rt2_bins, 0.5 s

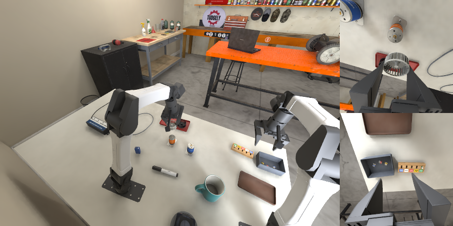R 399 -297 127, -1 1 -100, 5 100 1, 75. L 415 178 107, 28 -3 -96, 0 100 -3, 59. Camera -80 26 653, 71 23 -66, 31 -95 0

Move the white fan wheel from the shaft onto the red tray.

0 128 128 128 128 128 128 0 207 163 105 128 127 129 89
